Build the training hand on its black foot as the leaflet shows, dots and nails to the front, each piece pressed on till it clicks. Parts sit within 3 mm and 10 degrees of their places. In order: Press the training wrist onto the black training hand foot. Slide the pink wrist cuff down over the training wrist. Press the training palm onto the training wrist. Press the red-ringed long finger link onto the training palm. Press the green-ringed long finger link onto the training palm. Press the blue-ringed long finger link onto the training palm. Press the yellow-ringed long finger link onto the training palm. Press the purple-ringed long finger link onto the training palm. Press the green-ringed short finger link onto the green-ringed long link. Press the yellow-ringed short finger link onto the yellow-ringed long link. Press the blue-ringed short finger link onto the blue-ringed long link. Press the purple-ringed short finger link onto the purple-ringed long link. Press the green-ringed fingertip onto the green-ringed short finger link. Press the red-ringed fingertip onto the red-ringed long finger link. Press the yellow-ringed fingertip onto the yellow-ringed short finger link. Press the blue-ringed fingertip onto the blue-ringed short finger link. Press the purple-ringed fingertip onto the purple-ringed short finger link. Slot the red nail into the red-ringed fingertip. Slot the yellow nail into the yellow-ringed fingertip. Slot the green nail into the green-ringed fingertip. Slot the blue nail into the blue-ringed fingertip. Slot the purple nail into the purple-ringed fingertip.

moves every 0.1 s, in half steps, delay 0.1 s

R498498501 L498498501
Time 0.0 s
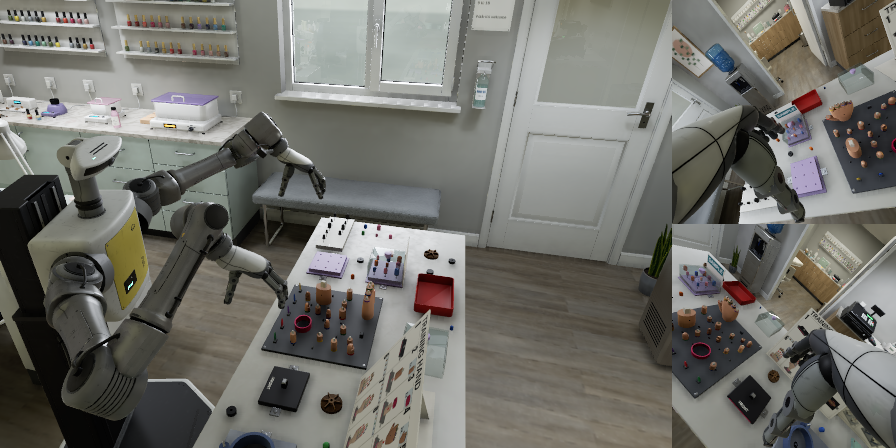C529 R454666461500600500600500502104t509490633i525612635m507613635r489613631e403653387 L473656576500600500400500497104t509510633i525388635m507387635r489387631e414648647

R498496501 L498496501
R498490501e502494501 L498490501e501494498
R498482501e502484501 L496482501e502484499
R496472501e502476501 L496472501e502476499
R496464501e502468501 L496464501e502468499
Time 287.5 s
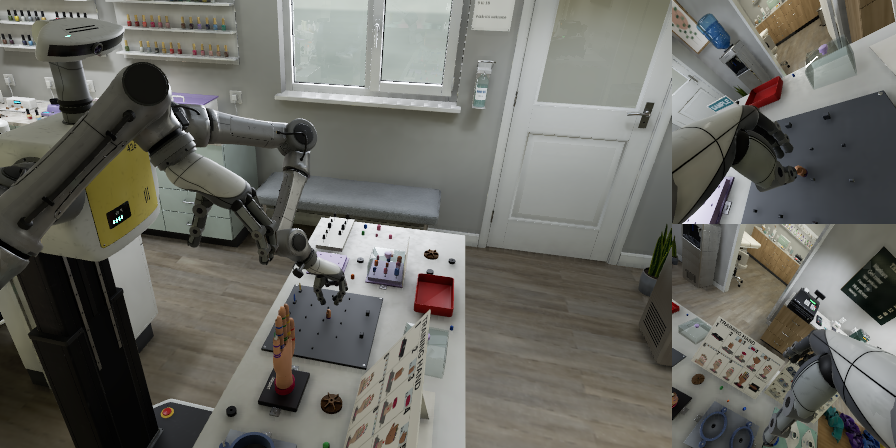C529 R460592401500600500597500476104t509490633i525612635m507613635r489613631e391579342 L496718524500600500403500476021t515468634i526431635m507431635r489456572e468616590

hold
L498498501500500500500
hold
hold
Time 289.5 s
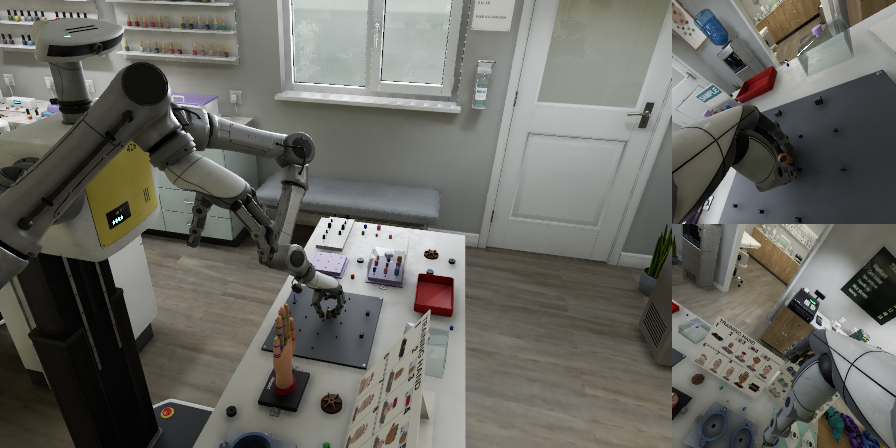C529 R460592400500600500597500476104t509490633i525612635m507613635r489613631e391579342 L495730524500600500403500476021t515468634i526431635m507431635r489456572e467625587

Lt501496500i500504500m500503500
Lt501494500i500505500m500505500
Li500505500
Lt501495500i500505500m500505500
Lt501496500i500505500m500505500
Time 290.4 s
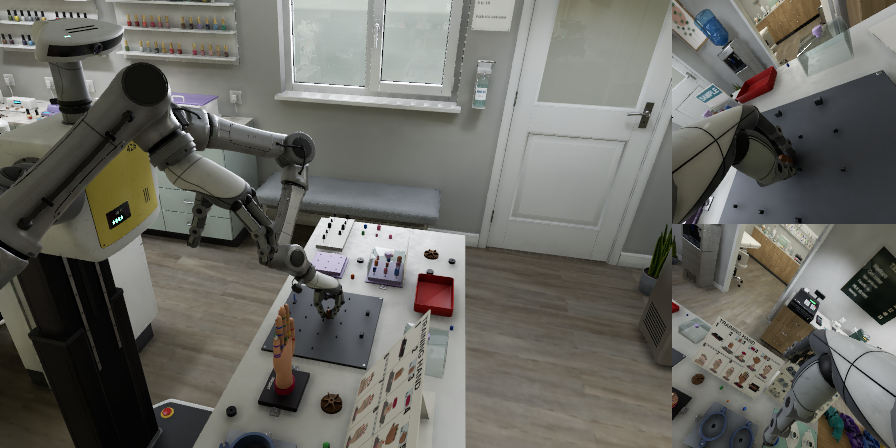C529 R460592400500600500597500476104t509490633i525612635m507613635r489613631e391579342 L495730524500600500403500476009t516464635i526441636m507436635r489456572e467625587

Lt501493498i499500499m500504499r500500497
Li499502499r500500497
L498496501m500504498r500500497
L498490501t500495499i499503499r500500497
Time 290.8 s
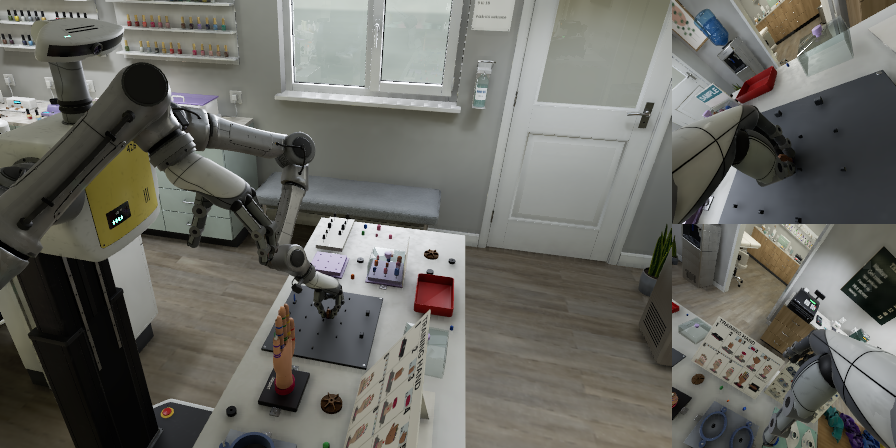C529 R460592401500600500597500476104t509490633i525612635m507613635r489613631e391579342 L495730524500600500403500476007t517462634i525441635m507437636r489456569e467625587

L499484502
L499478502t500494499r500499498
L498470501
L498468501
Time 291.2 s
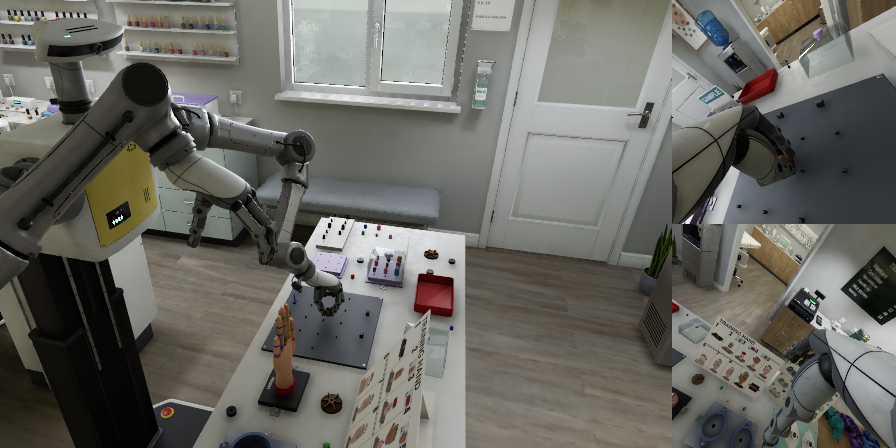C529 R460592401500600500597500476104t509490633i525612635m507613635r489613631e391579342 L495727524500600500403500476007t516462635i525441635m507437635r489456565e467622588

L498476501
L498486501t500493498i500501500r500500499e505488497
hold
Lt500493498
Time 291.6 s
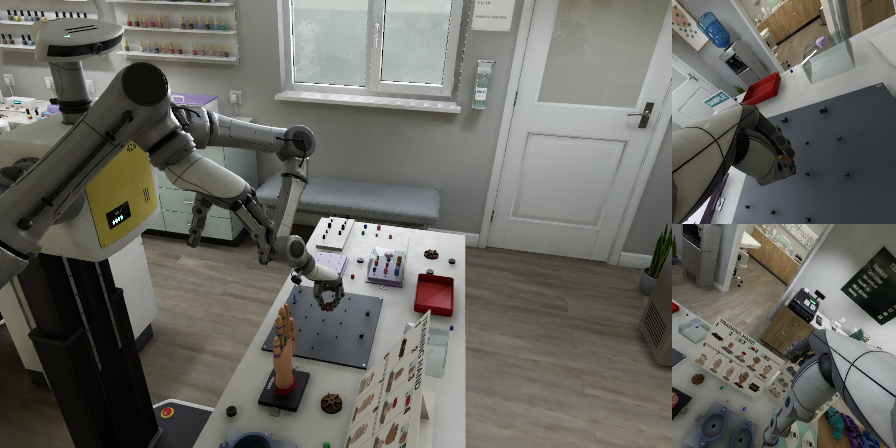C529 R460592401500600500597500476104t509490633i525612635m507613635r489613631e391579342 L495723524500600500403500476007t516462635i525441635m507437635r489455565e468620589

L499500502t500494498i500502499
Lt500494498
L498496499t500494498m499505499
L494492493500502500500t500494498
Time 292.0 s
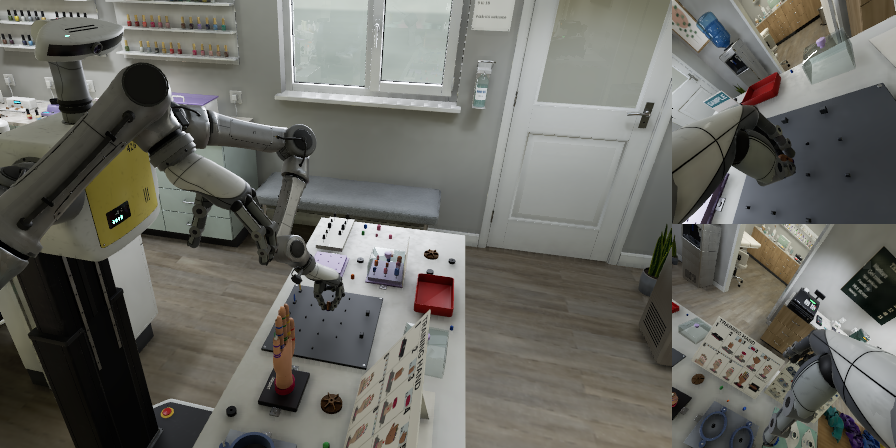C529 R460592400500600500597500476104t509490633i525612635m507613635r489613631e391579342 L495723524500600500403500476006t517461635i526441635m507437635r489455564e468620589

L490476478500508500500t500493498r500499499
L480452456502514499500t500493498
L472432435502520499500t500493498e525468469
L469422421502526499500t499493498i499502499m500505497e530460459
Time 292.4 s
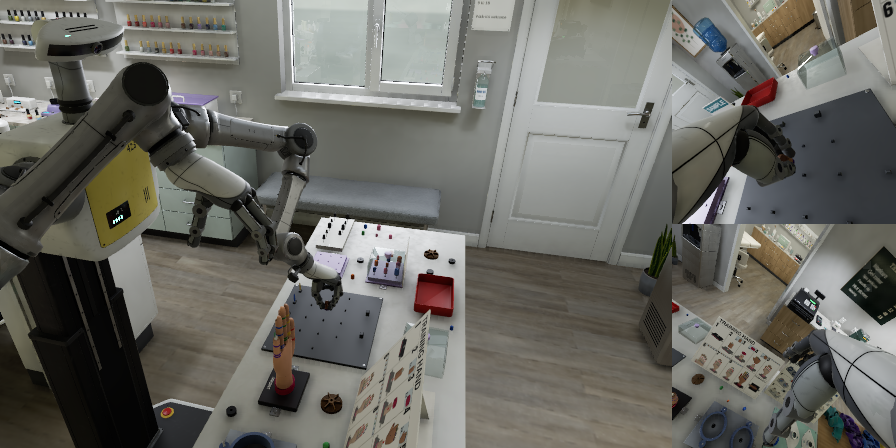C529 R460592401500600500597500476104t509490633i525612635m507613635r489613631e391579342 L493716517500600501402500482006t517461634i526441635m506437636r489455563e470616586

L468420419502528499500t499493498m500506497r500500499e529460455
L468418419504526501500t499492498e530458449
L466418420502526501500t499492498m500505498e529454445
L466418420502528501500t499492498
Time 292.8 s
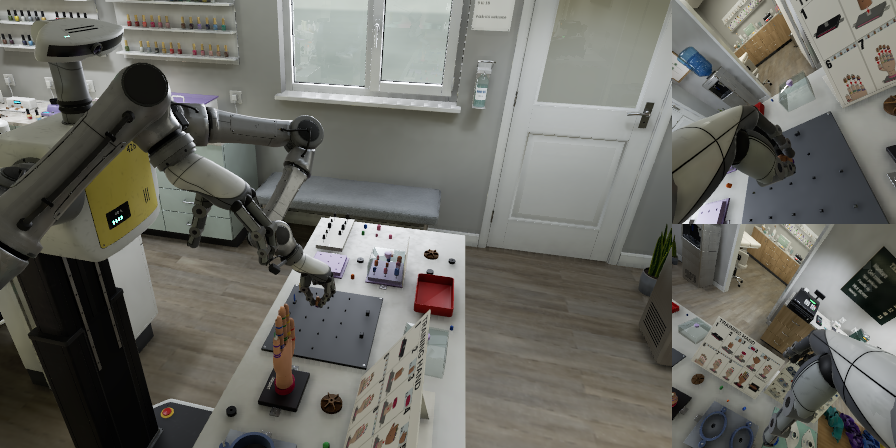C529 R460592400500600500597500476104t509490633i525612635m507613635r489613631e391579342 L487702503501600502400501499006t517461634i526441635m506437635r489454563e475610579

L466418420502528501500t499492498
L467416422502526501500t499492498e521448439
L467418422502526501500t499492498e519440433
L468418419502526501500t499492498
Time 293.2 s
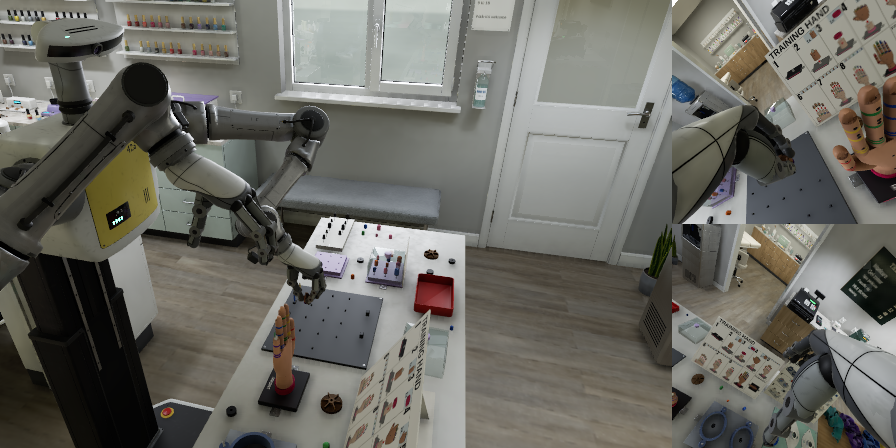C529 R460592400500600500597500476104t509490633i525612635m507613635r489613631e391579342 L480685486501600504402500518006t517461635i526441635m507437636r489455562e480600567

L467420422502526501500t499492498
L467426424502526501500t499492498
L466434420502526501500t499492498i500502500e505444432
L464442410502528501500t498492498e499452419
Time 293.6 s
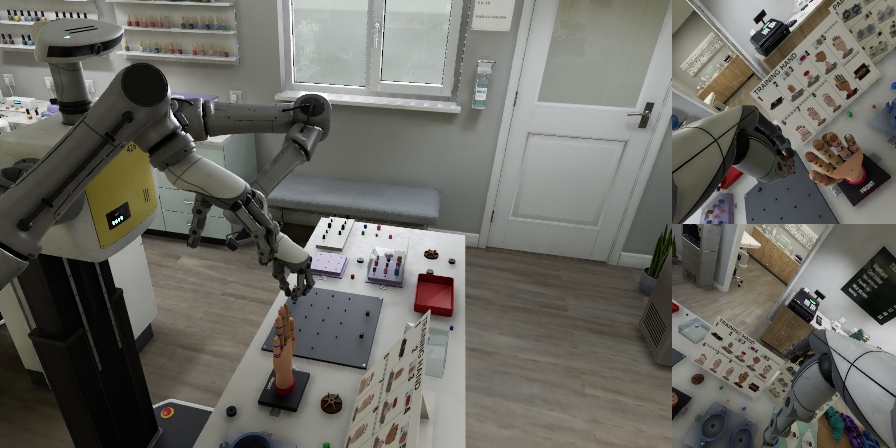C529 R460592400500600500597500476104t509490633i525612635m507613635r489613631e391579342 L473667468501600506408499539006t517461635i526441635m507437636r489455562e483585550

L464464410502526501500t498492497m500506497e497474420
L467500424501520502500t498492497e498500432
L478528448498514501500t498492497e500522452
L487546474498508501500t498492497
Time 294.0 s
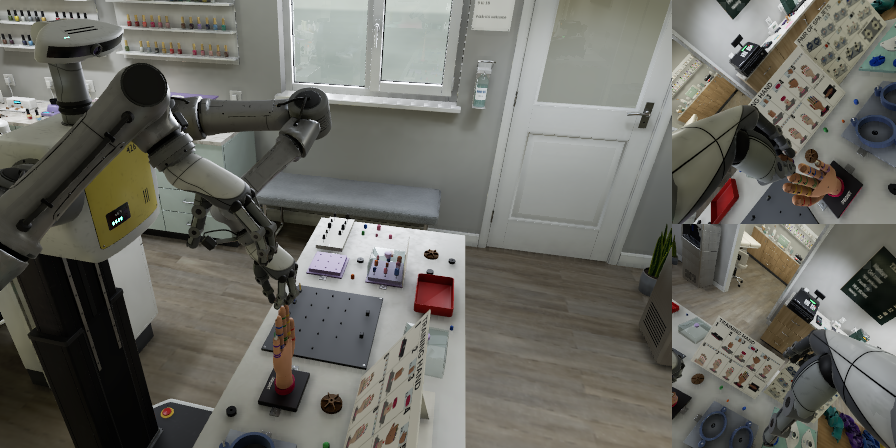C529 R460592400500600500597500476104t509490633i525612635m507613635r489613631e391579342 L467662452501600508415497552006t517461635i526441635m507437635r489455562e482582537

L495556495t498492497
L499558502t498492498
L499546504t498492498
L497528503t498492498
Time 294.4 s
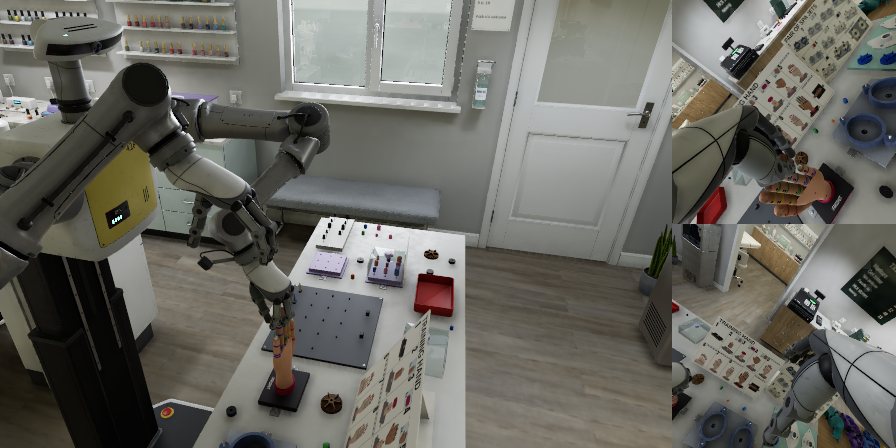C529 R460592400500600500597500476104t509490633i525612635m507613635r489613631e391579342 L466673448501600508417497555006t517461634i526441635m507437635r489455562e482590533

L497512503t498492498
Lt498492498
Lt498492497
L499498502t498492497
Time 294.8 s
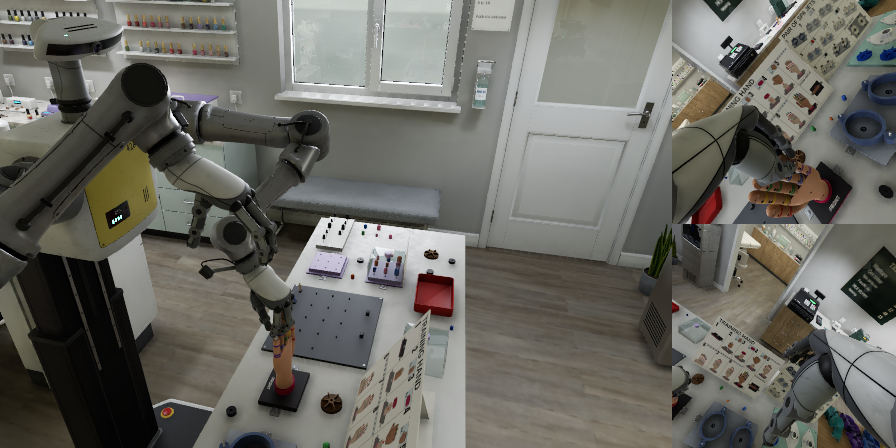C529 R460592400500600500597500476104t509490633i525612635m507613635r489613631e391579342 L465677448501600507417497555006t517461635i526441635m507437635r489455562e482594533

Lt498492497
Lt498492498
Lt498492498
Lt498492498
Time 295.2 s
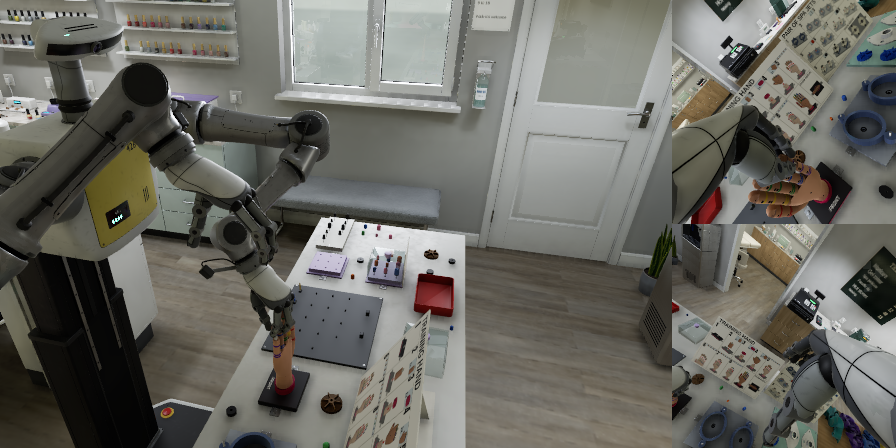C529 R460592400500600500597500476104t509490633i525612635m507613635r489613631e391579342 L466677448501600507417497555006t517461634i526441635m507437635r489455562e482594533

Lt498492498
Lt497492498
Lt497492497
Lt497492497
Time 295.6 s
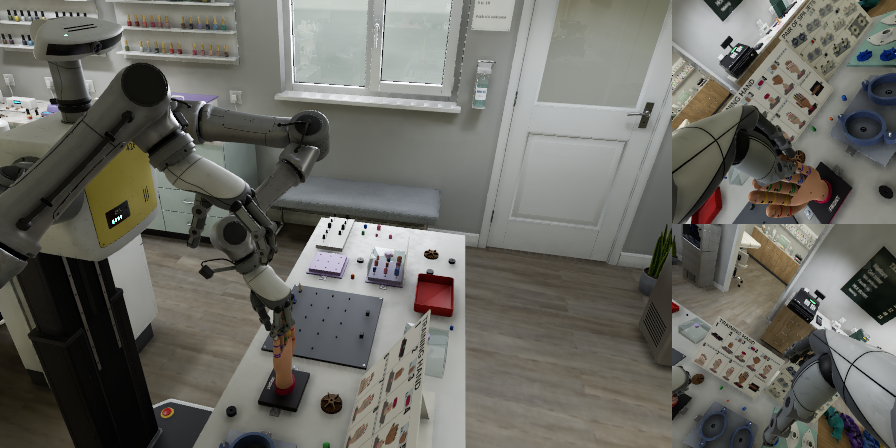C529 R460592400500600500597500476104t509490633i525612635m507613635r489613631e391579342 L465677448501600507417497555006t517462635i526442635m507437635r489455562e482594533

Lt497492497
L499498504498502499500t497492498
L499500504496504499500t497492498
L502504506494504500500t497492498
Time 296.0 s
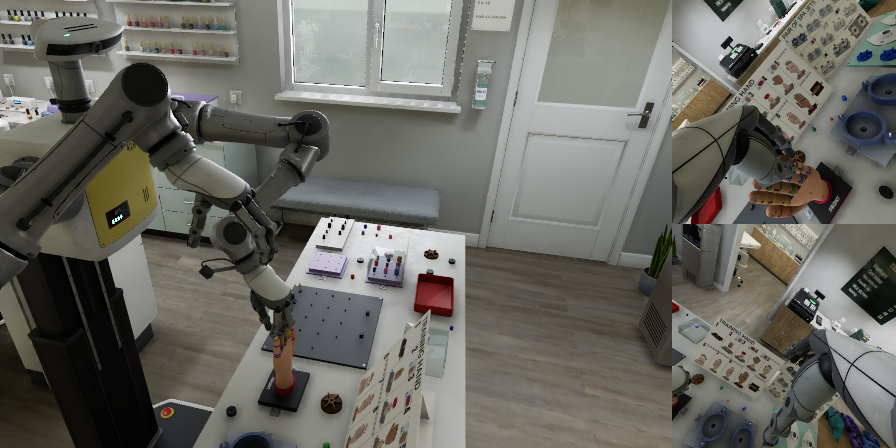C529 R460592400500600500597500476104t509490633i525612635m507613635r489613631e391579342 L466677448502600506417498556006t517462634i526442635m507437635r489455562e482595534

L502506506492504500500t497492497
L502508506t497492497
L499510504t497492497
Lt497492498
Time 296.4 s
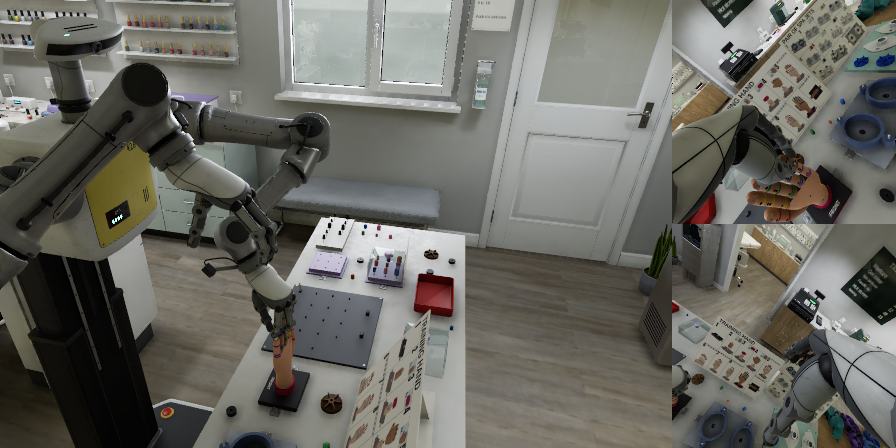C529 R460592400500600500597500476104t509490633i525612635m507613635r489613631e391579342 L466678448502600502418500558006t517461634i526442635m507437635r489455562e482597537

L498502501t497492498
L499500502t497492498
Lt497492498
Lt497492498
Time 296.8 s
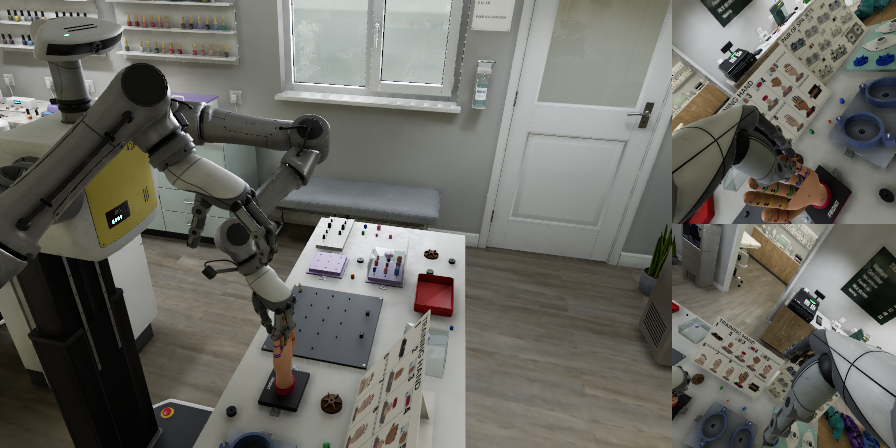C529 R460592400500600500597500476104t509490633i525612635m507613635r489613631e391579342 L466679448502600502418500558006t517462634i526442635m507437635r489455562e482598537

Lt497492498
Lt498486495i499504498m499508496
Lt499477491i498508496m499512494
L497500503t500474489i497509496m499514493r500499499e501494496
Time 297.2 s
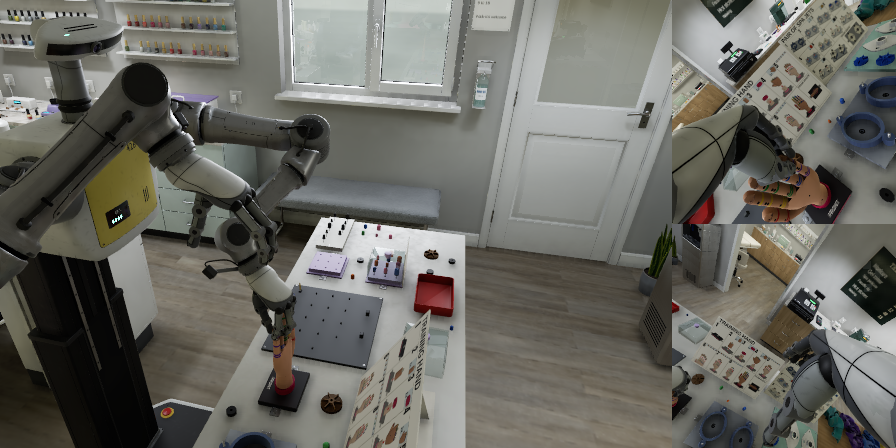C529 R460592400500600500597500476104t509490633i525612635m507613635r489613631e391579342 L466679448502600502418500558005t517461635i526442635m507437635r489455562e482598537

L499504502t499475490i498508497m500515493
L499508502t499476490r500499498
L499512502t499477490
L499516502t499476490m498516492
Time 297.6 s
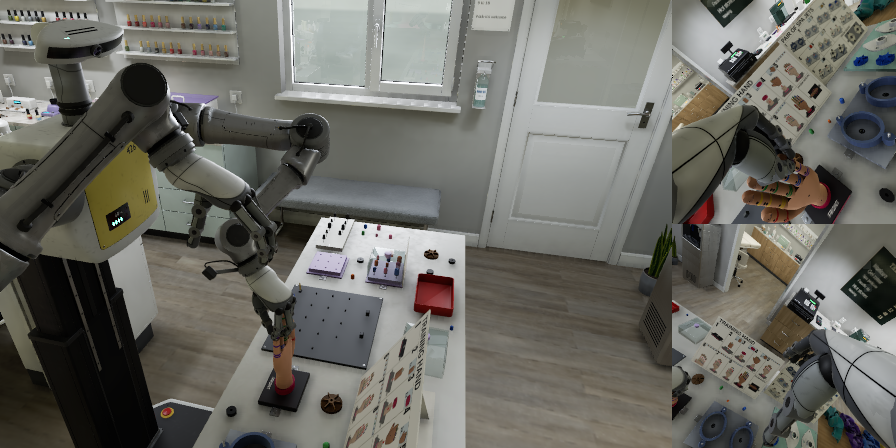C529 R460592400500600500597500476104t509490633i525612635m507613635r489613631e392579342 L466680448502600502418500558003t517459634i526444634m507437635r489454561e482597536

L499518504t499476490
L499516504t499477491
Lt498477491i498506498
Lt498477490i498505498
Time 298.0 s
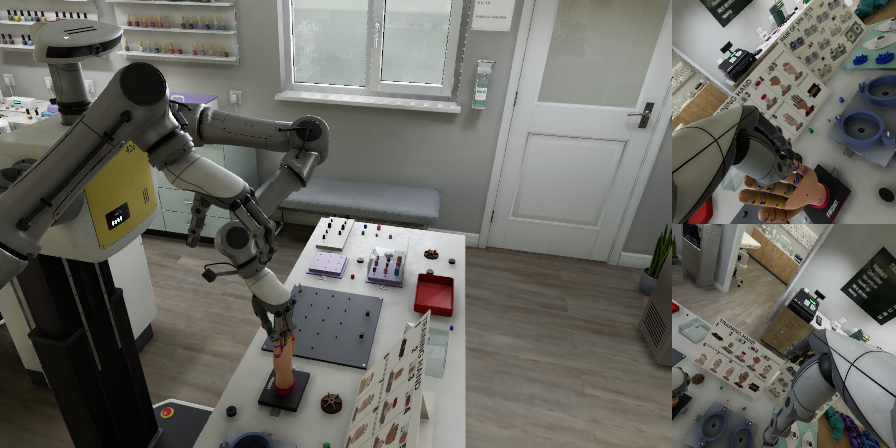C529 R460592400500600500597500476104t509490633i525612635m507613635r489613631e391579342 L466681448502600502418501558001t517459634i525445634m505438635r489453560e482599536

Lt498477490
Lt498477491
L499504504t497478491
L499502504t497478491
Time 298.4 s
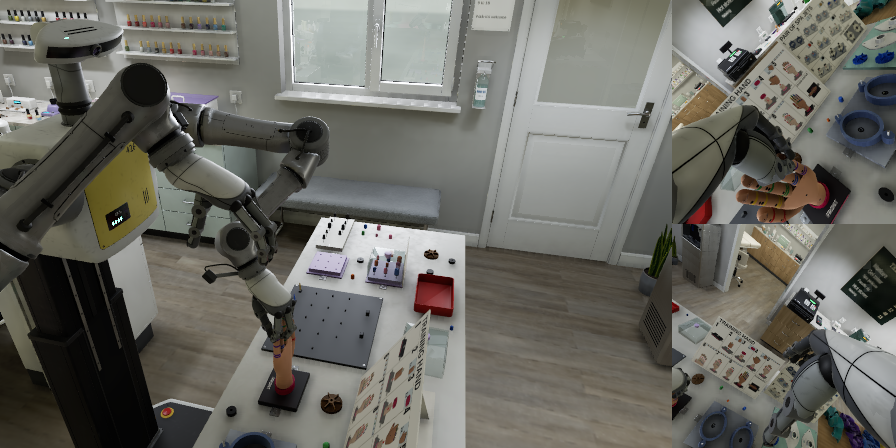C529 R460592400500600500597500476104t509490633i525612635m507613635r489613631e392579342 L466682448502600502418500558001t517458634i525445634m505438635r489453560e482599536

L501500504t497478491
L501498504t497478491
Lt496478491m501516492
Lt496478491
Lt496478491i499505498
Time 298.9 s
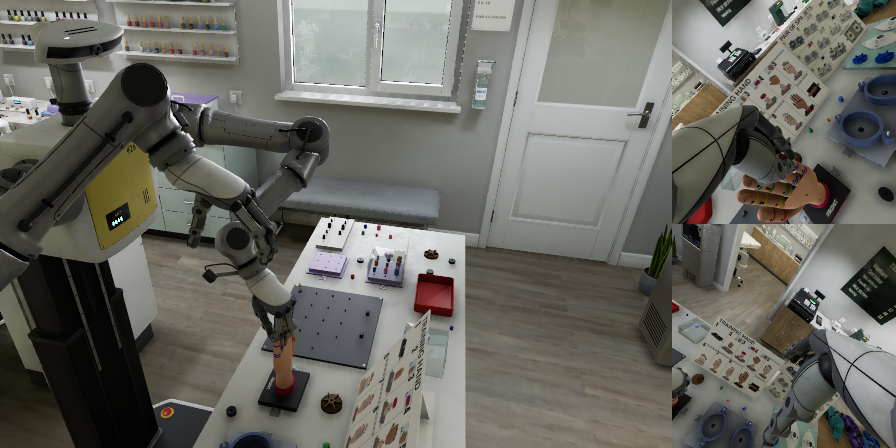C529 R460592400500600500597500476104t509490633i525612635m507613635r489613631e392579342 L466682448502600502418500558001t517459634i525445634m505437635r489453560e482599536

Lt496478491
Lt495478491
Lt497489496i499502499m500508496
Lt500500501i499500500m500501500
Lt500501500i500499500m500499500
L499502502
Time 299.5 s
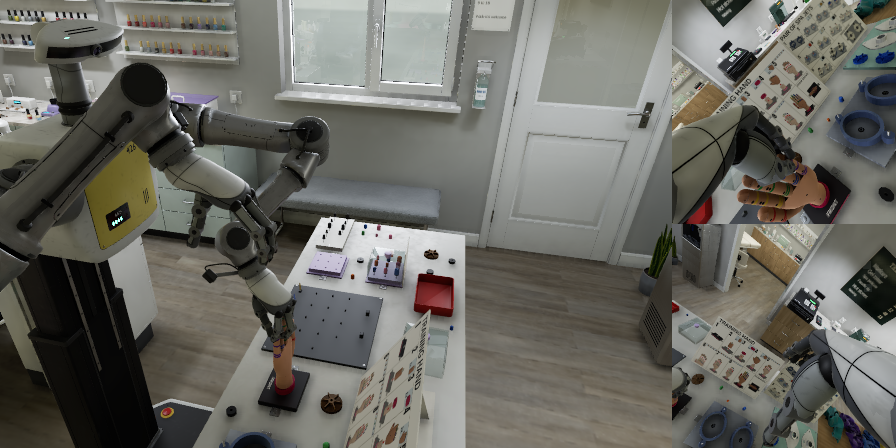C529 R460592400500600500597500476104t509490633i525612635m507613635r489613631e392579342 L466682448502600502418500558005t517461635i525443635m505436635r489453560e482599536

Lt500500499i500499500m500499500
Li500499500m500499500
L499498504t499504500i500494500m500495500r500500501
Lt499507500i501487500m501492500r500502505
L501494502t499507500i501486500r500503507
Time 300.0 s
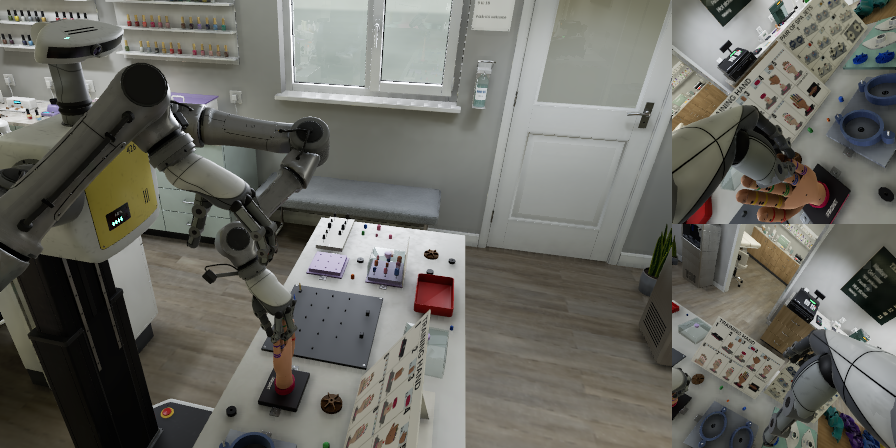C529 R460592400500600500597500476104t509490633i525612635m507613635r489613631e392579342 L466682448502600502418500558008t517462634i526442634m505434635r489453560e482599536

L499492502t499504500i500490501m501498500r500503507
L499480502t500501500i499498501m501502500r500501506
L497464503i499502501m501503500
L496450501e502460499
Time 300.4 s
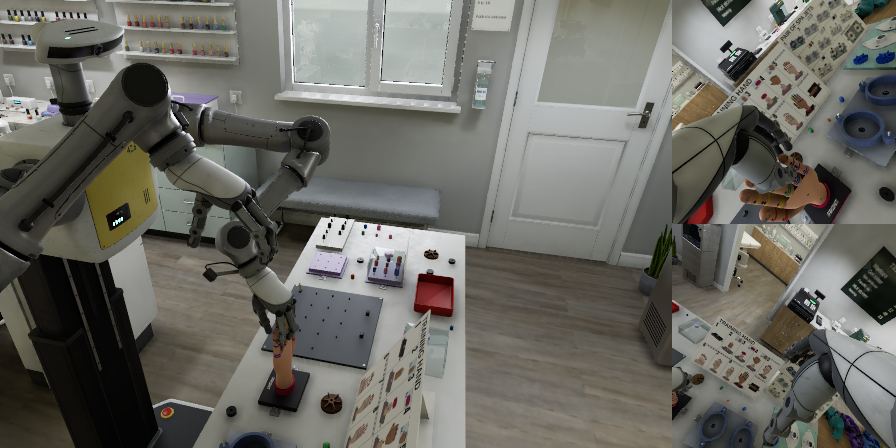C529 R460592400500600500597500476104t509490633i525612635m507613635r489613631e392579342 L466680448502600502418500558024t515468634i526428635m506429635r489457569e482598537

L496448501r500500501e503454497
L499456502
L499472502
hold
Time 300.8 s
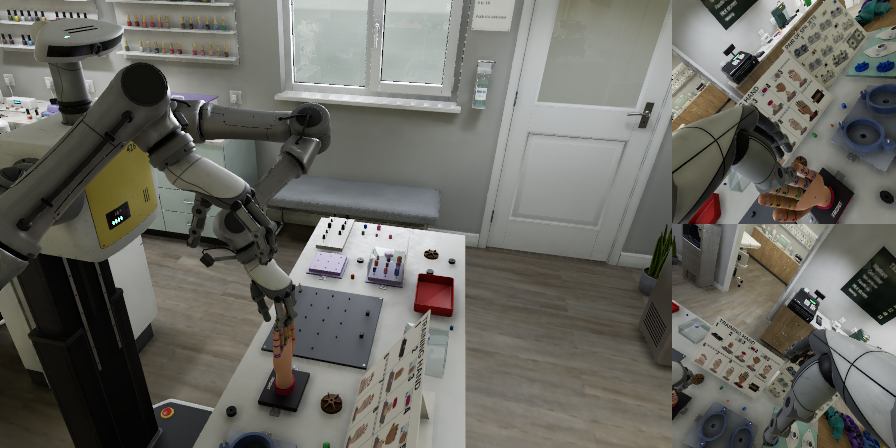C529 R460592400500600500597500476104t509490633i525612635m507613635r489613631e391579342 L466670448502600502418500558021t516468634i525431636m507431635r489457571e482589537

L499496502
L499498502
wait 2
Lt500501501i500498501m500501500
Lt498510502i499487502m499509494
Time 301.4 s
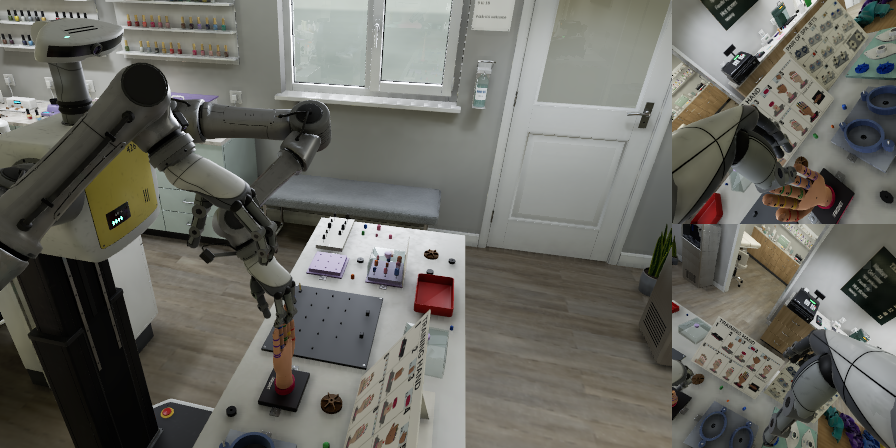C529 R460592400500600500597500476104t509490633i525612635m507613635r489613631e391579342 L466669448502600502418500558021t515468634i525431636m507431635r489457571e482589537

Lt496524502i497472502m498520475
Lt494535499i495464499m499521457
Lt495532497i492470496m500512455
Li494484496m501501473
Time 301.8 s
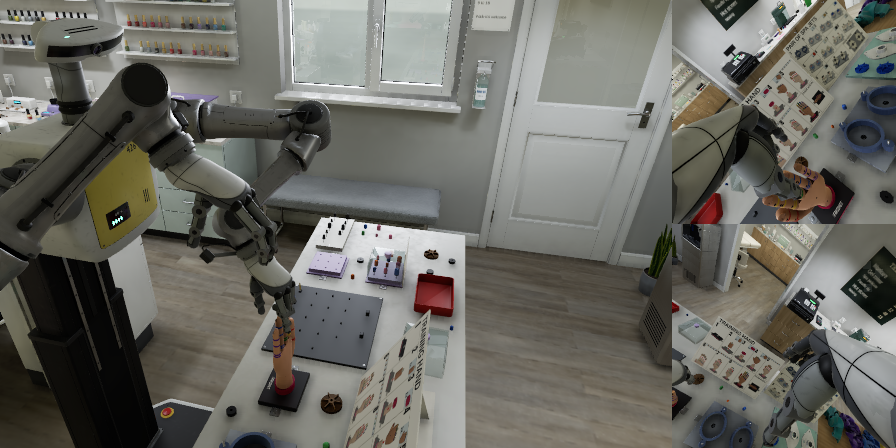C529 R460592400500600500597500476104t509490633i525612635m507613635r489613631e391579342 L466669448502600502418500558061t510501635i520393636m505454593r489457571e482589537

Li496494498m501501491
Lm501500496
hold
Lm500499497
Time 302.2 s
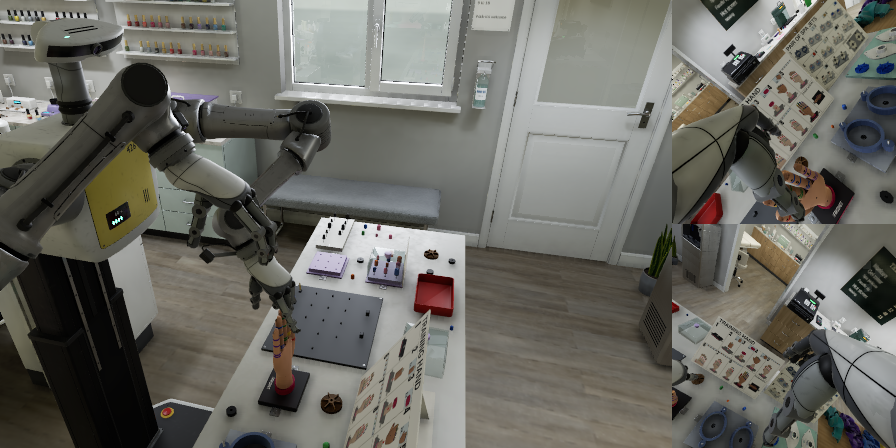C529 R460592400500600500597500476104t509490633i525612635m507613635r489613631e391579342 L466669448502600502418500558073t509510633i516387634m507454582r489457571e482589537

L499496502
L499490502
L508480506t501494501i500503501
L524468514500498500500t502491501i500507501
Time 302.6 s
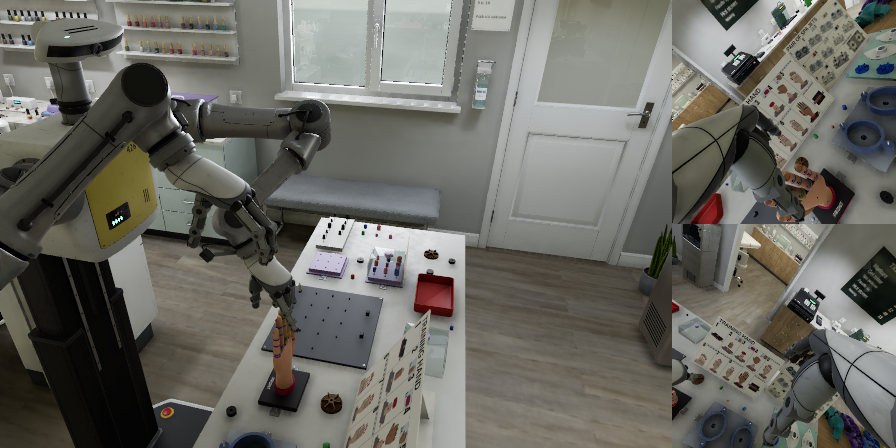C529 R460592400500600500597500476104t509490633i525612635m507613635r489613631e391579342 L467667448502600502418500558072t509509633i516388634m506453580r489457571e482588538

L551470528500494500500t502488501i500510501
L581486540498490501500t502489500i500510500e499482558
L585508554498488501500t502490500i500510500e499496566
L563526564498488501500t502490500i500510500
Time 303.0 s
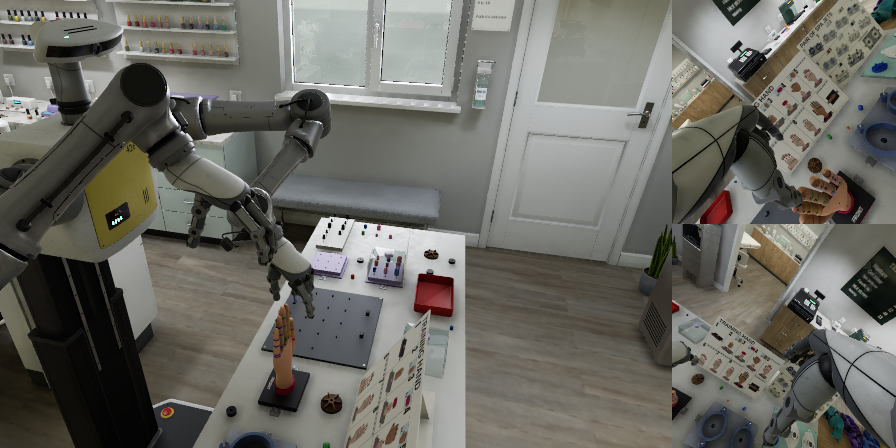C529 R460592400500600500597500476104t509490633i525612635m507613635r489613631e391579342 L481665455501600502415500553051t511494634i516401635m506453580r489457571e483584549

L527544571499488498500t502490500i500511500
L497558575499486498500t502489500i500511500
L476568581500486500500t502490500i500511500e492558554
L463574585498488501500t502491500i500511500e488560555
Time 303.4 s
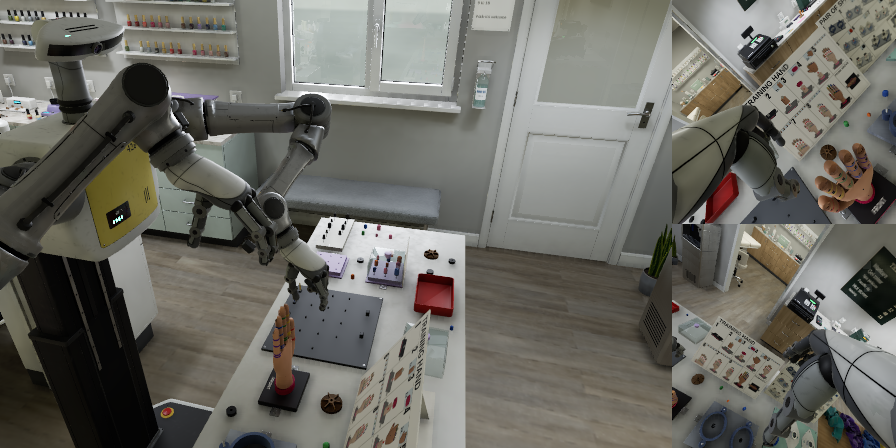C529 R460592400500600500597500476104t509490633i525612635m507613635r489613631e391579342 L484674468501600502411500546034t513483634i516413635m506453580r489457571e482590559

L457580586498488501500t501493500i500511500
L455582589500488500500t501493500i500511500
L457582586500488500500t501493500i500511500
L457580586500488500500t502491500i500506500e469566556
